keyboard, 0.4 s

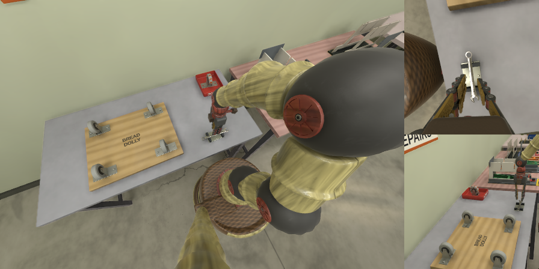R 76 703 363, -2 100 0, -29 -1 96, 29. Camera 800, 0 91 42, 100 0 0

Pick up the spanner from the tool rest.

> d5 f7 w2 q3
